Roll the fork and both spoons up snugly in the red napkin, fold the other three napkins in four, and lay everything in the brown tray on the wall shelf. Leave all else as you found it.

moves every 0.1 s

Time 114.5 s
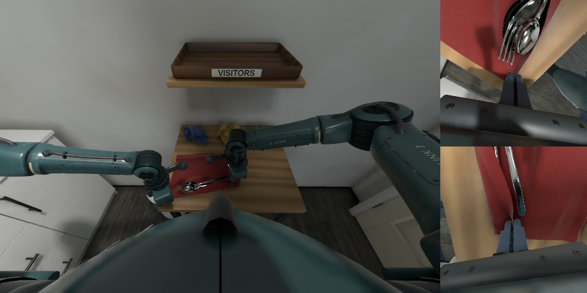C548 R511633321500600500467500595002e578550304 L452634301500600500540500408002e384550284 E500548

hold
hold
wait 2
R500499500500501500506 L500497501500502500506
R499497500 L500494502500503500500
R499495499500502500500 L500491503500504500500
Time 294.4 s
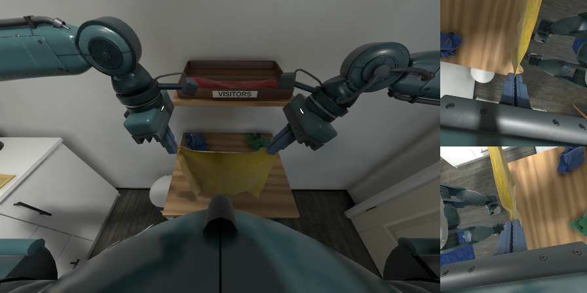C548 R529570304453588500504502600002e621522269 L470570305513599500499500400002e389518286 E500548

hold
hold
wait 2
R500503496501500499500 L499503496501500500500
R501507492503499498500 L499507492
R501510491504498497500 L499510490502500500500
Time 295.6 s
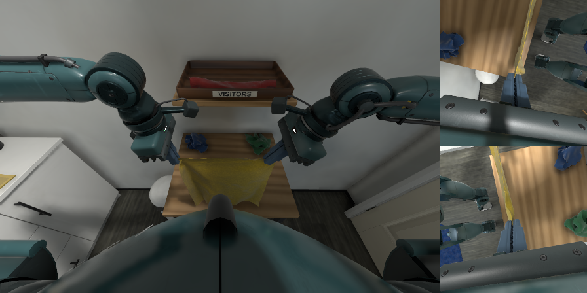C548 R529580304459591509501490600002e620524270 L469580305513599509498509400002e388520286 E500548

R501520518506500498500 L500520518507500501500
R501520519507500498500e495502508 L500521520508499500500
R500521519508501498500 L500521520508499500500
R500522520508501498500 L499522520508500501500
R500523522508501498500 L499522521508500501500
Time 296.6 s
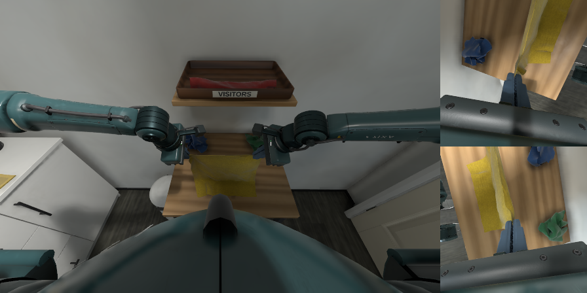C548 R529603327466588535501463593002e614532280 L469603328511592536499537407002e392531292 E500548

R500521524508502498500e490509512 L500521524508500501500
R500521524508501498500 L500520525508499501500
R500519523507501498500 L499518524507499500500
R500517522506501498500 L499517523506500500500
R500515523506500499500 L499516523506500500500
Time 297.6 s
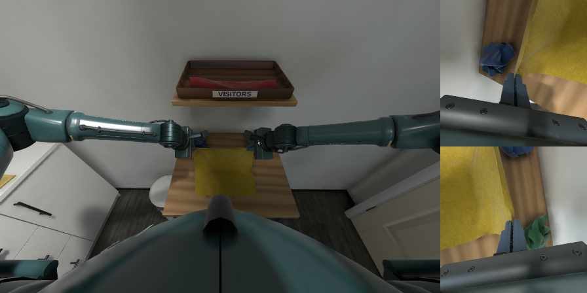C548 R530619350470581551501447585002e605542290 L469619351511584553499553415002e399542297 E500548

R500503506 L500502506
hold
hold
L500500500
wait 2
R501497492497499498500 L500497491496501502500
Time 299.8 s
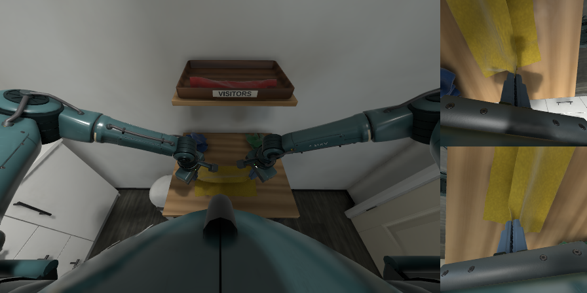C548 R532635323490599510452486586002e596538297 L472635323496599516449511414002e409543303 E500548

R501516485495487494500e494514503 L502516484496512507500
R501515484496486494500e490509505 L502515483497513507500
R501515485496487494500 L501515484497513506500
R501513488496489495500 L501513488498511505500
R501512493497492497500 L500512492499507504500
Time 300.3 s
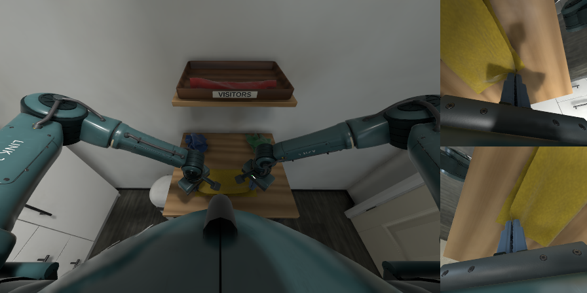C548 R532644316498600501433498574002e591544299 L473644315488599512432501427002e417546305 E500548

R500510496498495498500 L501510496499504503500
R500507498 L501507499499503502500
R500505499499499499500e499506500 L500505499
R500503500e501506499
hold
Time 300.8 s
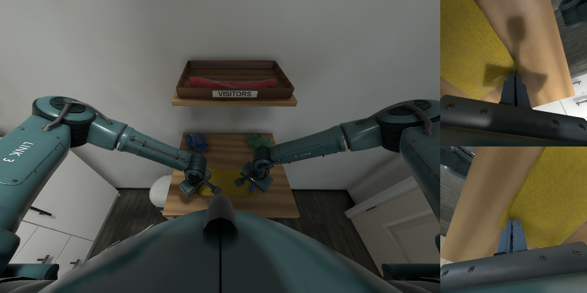C548 R532646315500600499430500572002e590547300 L473646315486598512429499429002e419548306 E500548

hold
hold
R501501499500500500510 L500501500500500500510
R502501498500500500513 L499501499500500500513
R503502497 L498501498
R503502497500500500520 L498501498500500500511
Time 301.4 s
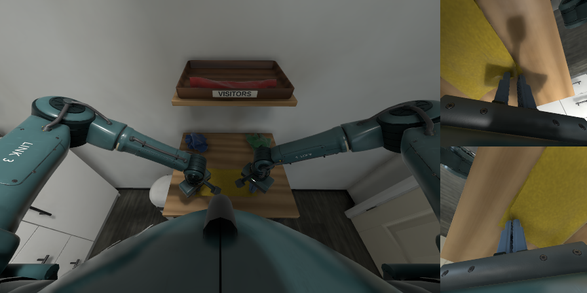C548 R533647315500600500430500572002e590547299 L473646315486598512429499429015e419548306 E500548

R503502497 L498502498
R502501498500500500520 L499501498
R501497499500502500500 L500497498500498499500
R501492500500504500503 L500492499501496499503
R500486502500508500500 L500488499501492498500
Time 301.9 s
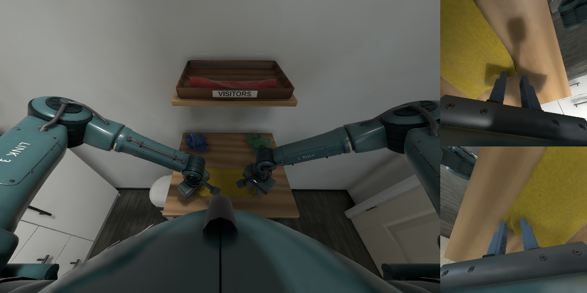C548 R534646314500600500432500574024e592546298 L472645314487598512431500427025e418547305 E500548

R500484502500511500500 L500485499501490496500
R500485503500513500500 L500485499501488495500
R501488502500513500500 L500488499502487496500
R500492503500513500500 L500492499501487497500
R500496504500513500503 L501495498501487497503
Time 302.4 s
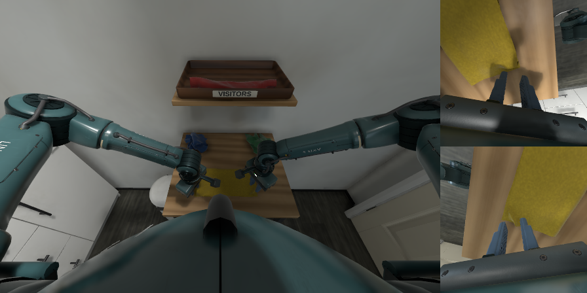C548 R534639315499600500450500587024e594543297 L472639313491599512448506414025e412545304 E500548

R500498506500514500500 L501496497501487497500
R500499507500514500500 L502497497502486497500e495501498
R499499508500515500500 L502497497502485496500
R499499509500515500500 L502497496501485496500
R499499509500516500500 L503497496501485497500
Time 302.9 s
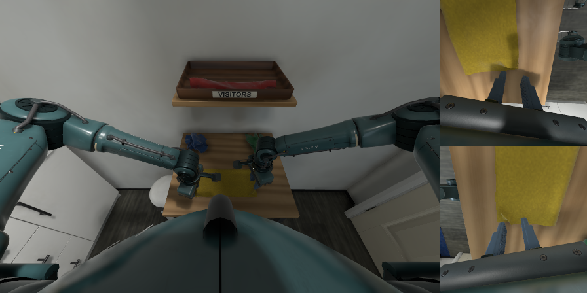C548 R534639319500600500475500597027e594544298 L473637311495599513473511404028e409547302 E500548

R499499510500516500500 L504497496501484497500
R499500511500517500500 L504498496501484496500
R498500511500517500500 L504498496502483496500e499503499
R498499511500517500500 L504499497502483496500
R499499511500517500500 L505499497502483496500
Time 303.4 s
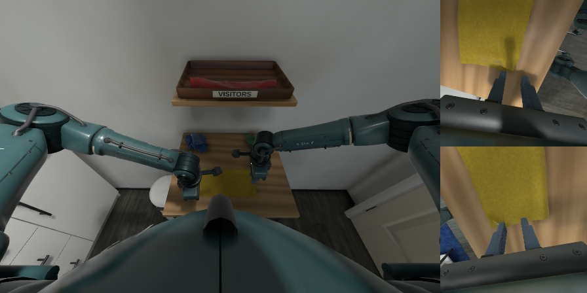C548 R533638324500600500506500600027e592546298 L475636309498599515503515401028e408549302 E500548

R499500511500517500500e494500503 L505499497501484496500
R498500511500517500500e494500503 L505499497501484497500
R498500510500517500500e494501503 L505499498501483497500
R498500508500517500500 L505500499502483496500
R497500508500517500500 L506500500502484496500
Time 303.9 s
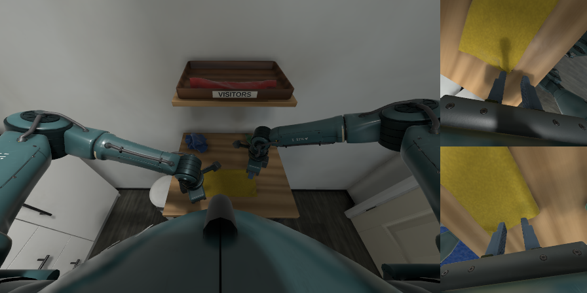C548 R532638330500600499536501593027e590546300 L478636308500599517534516407028e408553301 E500548

R496500508500517500500 L506500500501484497500
R494501508500517499500 L507500500501483497500
R492501508500518499500 L508501500501482497500
R491501509500518500500 L509501500501482496500
R490501509500518500500 L510501501501482496500
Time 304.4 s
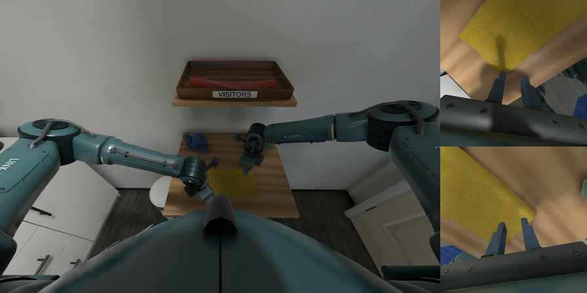C548 R529638334500600499564501577027e585548301 L482636308500598519562515423028e410558300 E500548

R489501508500518500500 L510501501501483497500
R487501507500518500500 L511502501501483497500e510508502
R487502507500518500500 L511502501501483497500e510507502
R486502506499517500500 L512501501501483496500
R486501506499516500500 L511501501501483497500
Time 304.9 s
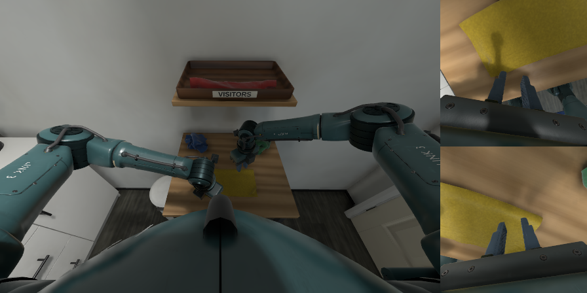C548 R522639338500600498585501552027e579551303 L487636309500598521584511447028e414562301 E500548

R486501505500516500500 L512502500501484497500
R486502503500515500500 L512502501501485497500
R487503502500514500500 L512502502501486497500
R485503500500514500500 L512504503500487497500
R484503500500514499500 L513506504500487497500
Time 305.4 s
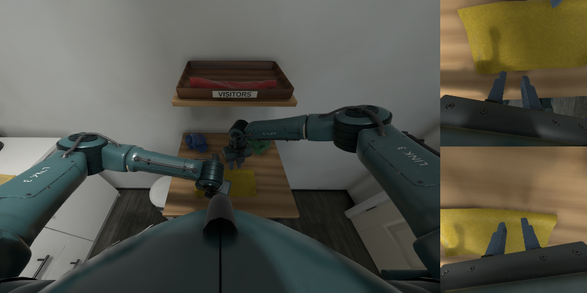C548 R515640340500600498596501527027e572553305 L494638309500598522596507472028e420568301 E500548

R482504499499514499500e482501503 L515507506500487497500
R481504498499513500500 L516508508500487497500
R482504498499512500500 L515508510500488497500
R484504498500511500500 L514509509500489498500e514505500
R488503498500508500500 L510507507501492498500
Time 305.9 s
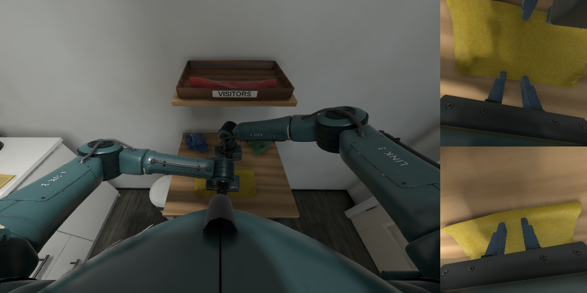C548 R506642339500600496600500504027e563555306 L502642313500598522600502494028e428573300 E500548

R492502498500505500500 L507505504501495499500
R496501499 L503502502500498499500
R498500500500501500500
hold
R500500500
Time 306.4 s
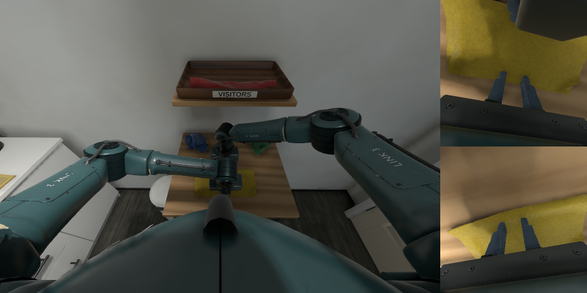C548 R503643339500600496600500499027e561555306 L504643314500597522600500499028e429574300 E500548

R500501500500500500503 L501501500500500500503
R501503500 L501503501
R502506501 L502506501
R502508501 L502507502
R502508500 L502508502
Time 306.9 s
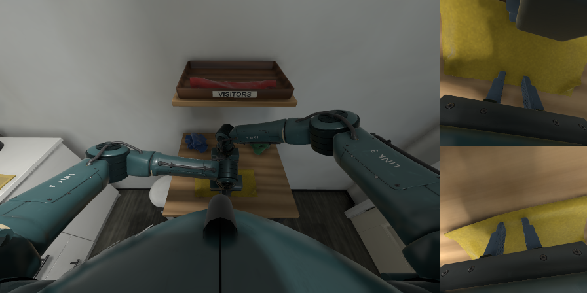C548 R504645339500600496600500499030e561557306 L504645315500598522600500499031e430575300 E500548

R501508500 L501508501
R500508500 L500507500
R499507500 L500506500
R500505500 L500505500
hold
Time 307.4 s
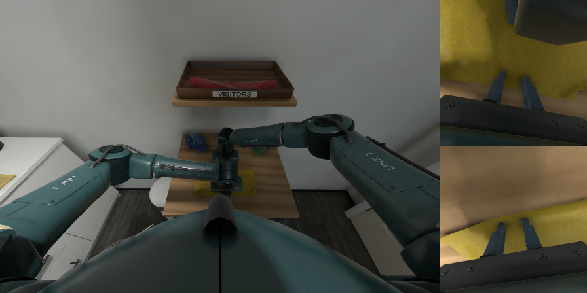C548 R504649339500600496600500499030e560559305 L504648315500597522600500499031e431576299 E500548

hold
R500502500500500500495 L500502500500500500495
hold
hold
L500502500500500500497
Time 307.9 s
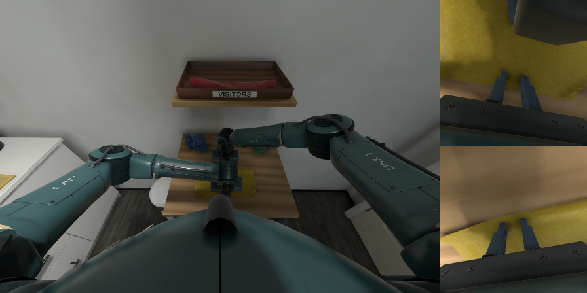C548 R504649339500600497600500499025e560559306 L504648316500597523600500499026e431576299 E500548

hold
hold
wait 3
L500502499500500500503
hold
L500502500499500500497
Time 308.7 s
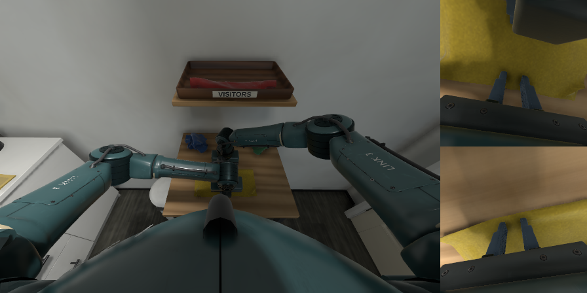C548 R504649339500600497600500499025e560559306 L505648315500597523600500499026e431576299 E500548

hold
hold
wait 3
L499502499500500500503
hold
hold
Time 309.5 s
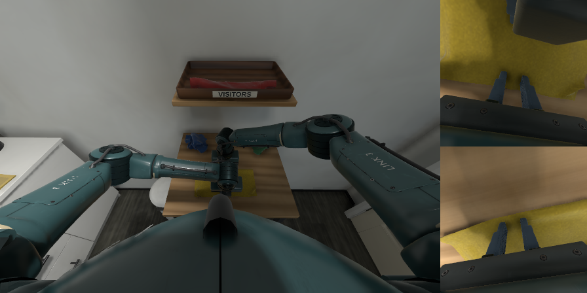C548 R504649339500600497600500499025e560559306 L504648315500597523600500499026e431576299 E500548

L500502500500500500497
hold
hold
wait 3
L499502500500500500503
hold
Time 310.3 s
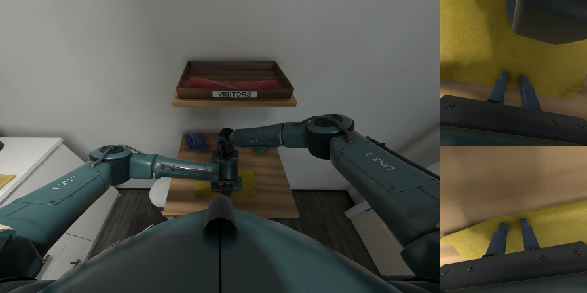C548 R504649339500600497600500499025e560559306 L505648315500597523600500499026e431576299 E500548

L499502500499500500497
hold
L500502500500500500500
hold
hold
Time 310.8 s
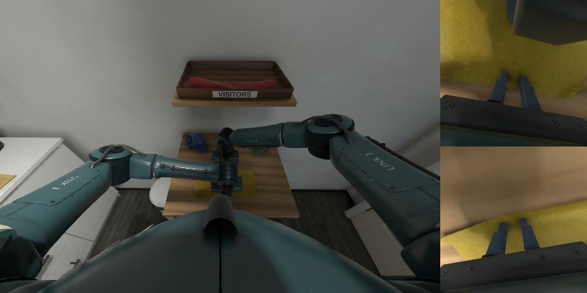C548 R504649339500600497600500499025e560559306 L505648316500597523600500499023e431576299 E500548

hold
L500502500500500500503
hold
L499502500500500500497
hold
hold
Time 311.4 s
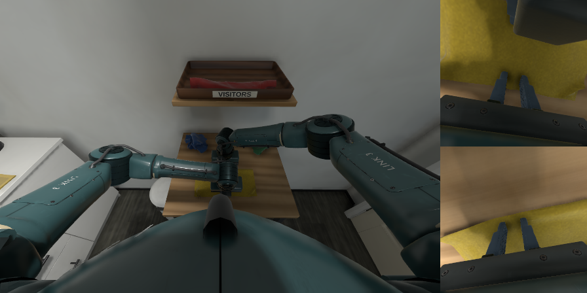C548 R504649339500600497600500499025e560559306 L504648316500597523600500499024e431576299 E500548

hold
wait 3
L500502499499500500503
hold
L500502500500500500497
hold
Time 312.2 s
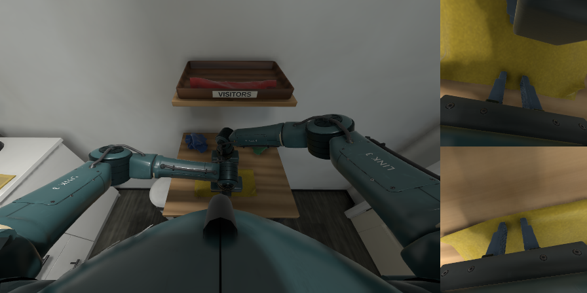C548 R504649339500600497600500499025e560559306 L504648315500597523600500499024e431576299 E500548

hold
hold
hold
R500502500499500500494 L500502500499500500496
hold
L500502500500500500500
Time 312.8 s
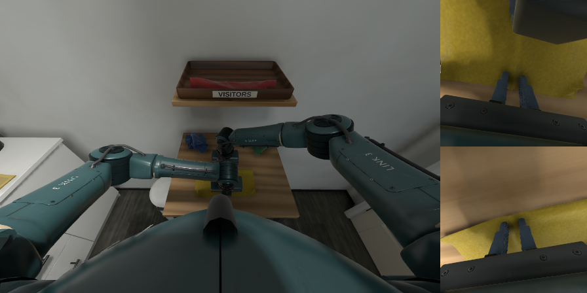C548 R504649339500600496600500499020e560559306 L505648316500598522600500499020e431576299 E500548

hold
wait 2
R500502499500500500494 L500502500500500500494
hold
hold
R501502500
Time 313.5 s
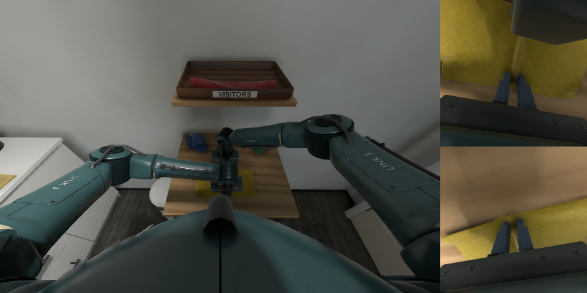C548 R504649339500600497600500499014e560559306 L505648316500597523600500499014e431576299 E500548

R501502500500500500496 L500502500500500500496
hold
R500502500499500500497 L500502500499500500497
hold
R500502499500500500504 L500502500500500500504
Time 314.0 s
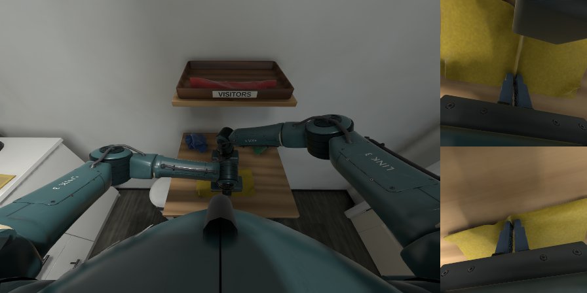C548 R504649339500600496600500499005e559559306 L505648316500598522600500499005e431576299 E500548

hold
hold
hold
R501502500499500500497 L499502500500500500497
hold
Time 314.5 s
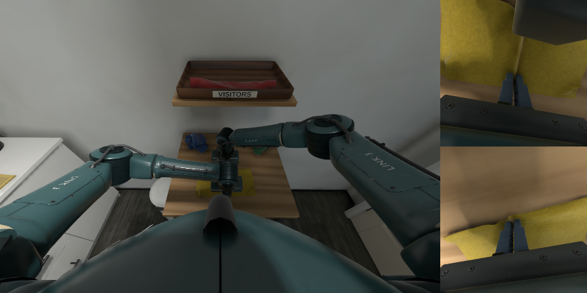C548 R504649339500600496600500499003e560559306 L504648316500597523600500499002e431576299 E500548

hold
R500502499500500500504 L500502500499500500505
R500502499500500500497 L500502500499500500497
R501502500500500500497 L500502500500500500497
hold
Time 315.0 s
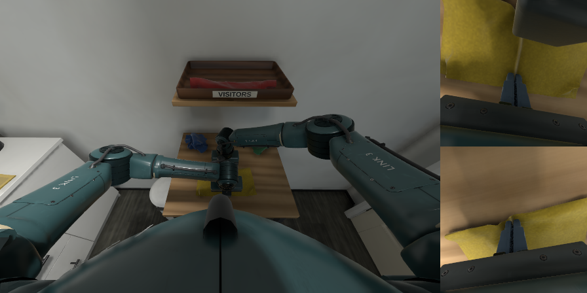C548 R504649339500600497600500499002e560559306 L505648316500597523600500499002e431576299 E500548

hold
hold
R501502500499500500504 L500502499500500500504
hold
hold
R500498500 L500498500
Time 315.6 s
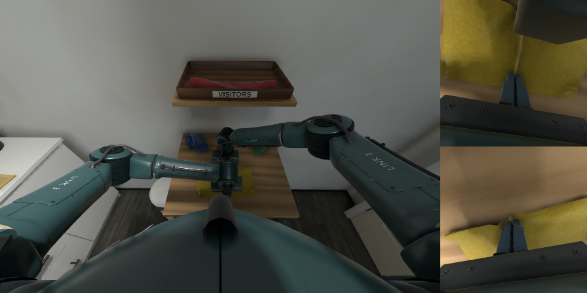C548 R504648339500600496600500499002e560559306 L505648316500597523600500499002e431576299 E500548

R500493501 L500493501
R500488502 L500488502
R500487502 L500486501
R500489502 L500489501
R500493501 L500492501e499493504
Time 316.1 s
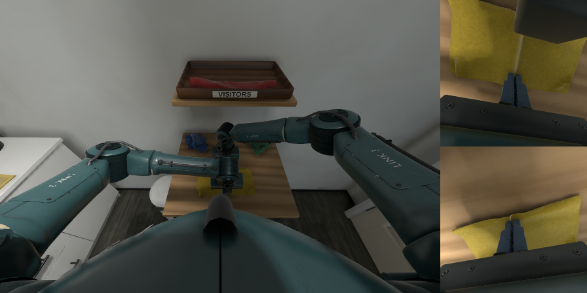C548 R504643340500600496600500499002e561556306 L505643316500597523600500499002e430574300 E500548

R500496501
hold
hold
hold
R500501501 L500501502
R500503502 L500503504
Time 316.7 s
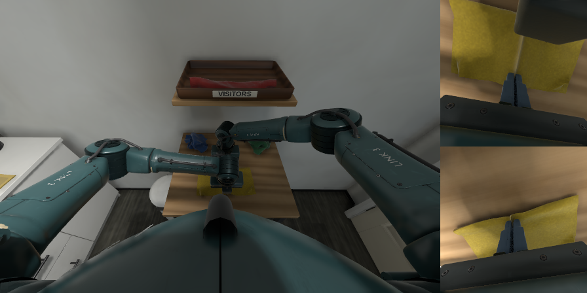C548 R504642340500600496600500499002e561555306 L504642317500597523600500499002e430573301 E500548

R500504503 L500504505501500500500
R500505502 L500505504
R500506501 L500507503
R500508501 L500509501
R500508501 L500510501
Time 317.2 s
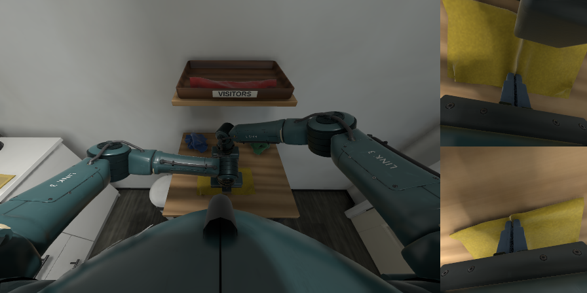C548 R504646341500600496600500499002e560557306 L504646318500597524600500499002e431574300 E500548

R500507500 L500508500501500500510
L500505500501500500509
L500502500
hold
L500500500500500500511
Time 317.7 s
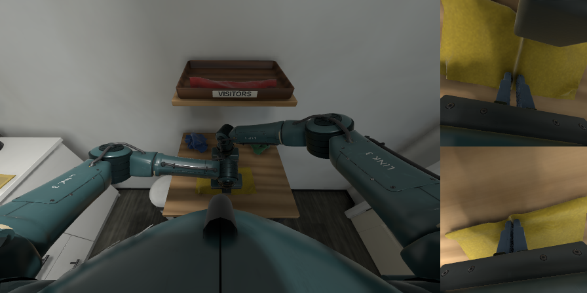C548 R504647341500600496600500499002e559558306 L504647318500597524600500499011e431575299 E500548

hold
hold
hold
L500500500500500500505
L500496500499500500500
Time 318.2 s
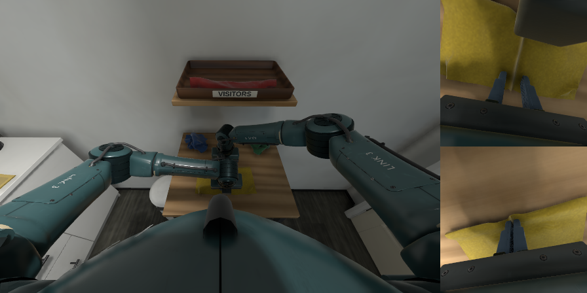C548 R504647341500600496600500499002e559558306 L504647318500597524600500499027e431575299 E500548

L500491499499500500505
L500488498499500500500
L500489496498500500500
L500494493496500500500
L500498490494500500503
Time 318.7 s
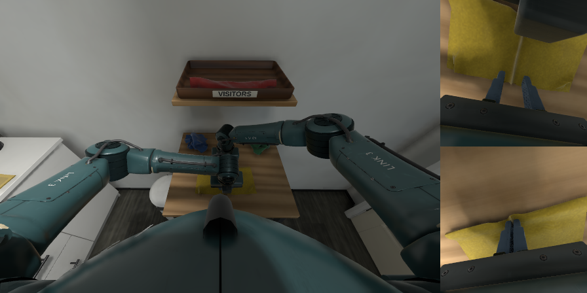C548 R504647341500600496600500499002e559558306 L504643316500598520600500499035e430574300 E500548

L500501486492500500500
L500501485490500500500
L500501487491500500500
L500501491493500500500
hold
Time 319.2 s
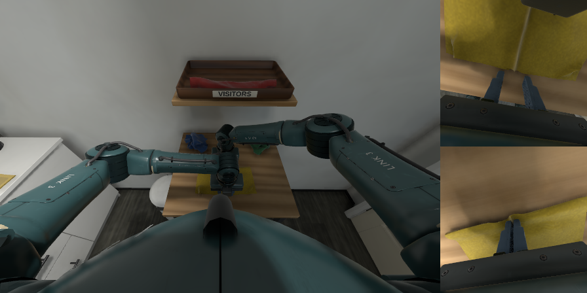C548 R504647341500600496600500499002e559558306 L504643310500600505600500499035e430575299 E500548

hold
hold
L500503500496500500500e501498501
L500506500493500500500
R500501500 L500507500493500500500
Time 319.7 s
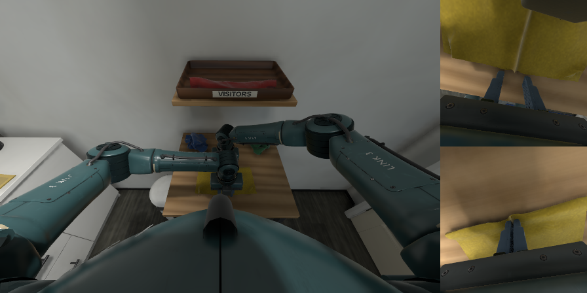C548 R504647341500600496600500499002e559558306 L504645310499600499600501499035e431575300 E500548

L500508499494500499500
L500508499
L499508500499500500500
L500506500
L500504500
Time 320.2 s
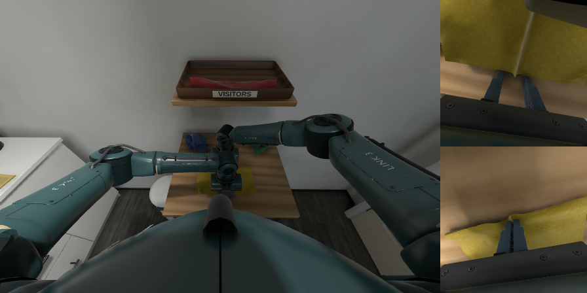C548 R504647341500600496600500499002e559558305 L504649310500600495600500499035e432577299 E500548

L500502500
hold
hold
L500502500500500500494
hold
hold
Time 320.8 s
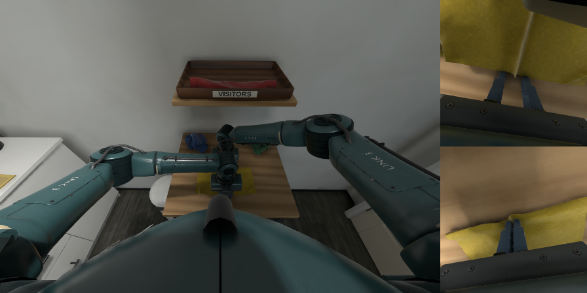C548 R504647341500600496600500499002e559559306 L504649310500600495600500499029e432577299 E500548

hold
L500502501500500500493
hold
hold
hold
L499502500500500500494
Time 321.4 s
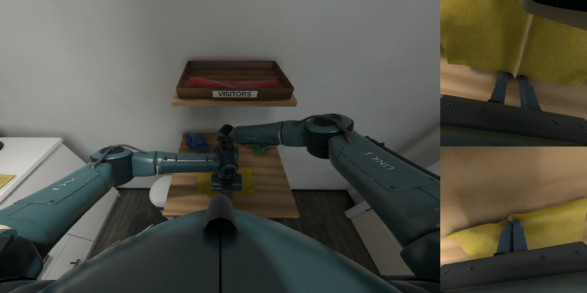C548 R504647341500600496600500499002e559559306 L504649310500600495600500499022e432577299 E500548

hold
L499502500499500500497
L499502500499500500492
L500502501500500500497
hold
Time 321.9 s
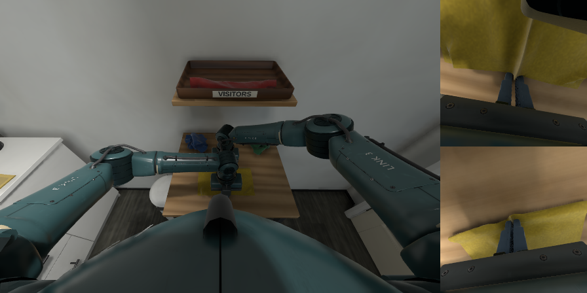C548 R504647341500600496600500499002e559559306 L504649310500600495600500499011e432577299 E500548

L499502500500500500497
hold
hold
hold
L499502501500500500497
